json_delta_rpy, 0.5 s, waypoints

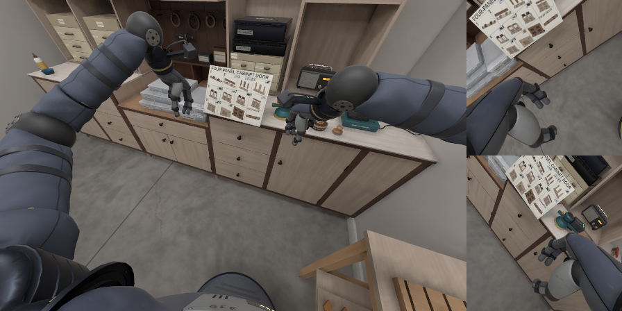R 531 -86 303, 1 0 -100, 98 22 1, 32, tips 15 24 124, 24 70 125, 6 70 126, -10 40 66, -22 39 60. L 556 288 326, -34 3 -94, -94 9 34, 38, tips 15 -20 124, 24 -73 125, 6 -74 125, -10 -40 66, -21 -39 59. Base. Head 12 47. Camera 126 17 616, 67 14 -73, 21 -98 0

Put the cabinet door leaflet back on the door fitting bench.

{"right": {"position": {"x": 1.3, "y": -0.3, "z": -0.7}, "rotation": {"roll": 0.0, "pitch": 0.1, "yaw": 0.0}, "thumb": {"thumb_x": 0.1, "thumb_y": 0.6, "thumb_z": 0.0}, "index": {"index_x": 0.0, "index_y": 0.1, "index_z": 0.0}, "ring": {"ring_x": -0.1, "ring_y": 0.0, "ring_z": -0.3}, "little": {"little_x": 0.2, "little_y": 0.0, "little_z": -0.1}}, "left": {"position": {"x": 1.2, "y": -0.2, "z": -0.7}, "rotation": {"roll": 0.0, "pitch": 0.1, "yaw": 0.0}, "thumb": {"thumb_x": 0.7, "thumb_y": -0.1, "thumb_z": 0.0}, "index": {"index_x": -0.1, "index_y": 0.1, "index_z": 0.0}, "middle": {"middle_x": 0.2, "middle_y": -0.1, "middle_z": 0.2}, "ring": {"ring_x": -0.1, "ring_y": 0.1, "ring_z": 0.0}, "little": {"little_x": 0.3, "little_y": 0.0, "little_z": 0.0}}, "base": {"forward": 149.3, "left": -4.0, "turn_left": -3.0}, "head": {"pan": 0.1, "tilt": 0.0}}
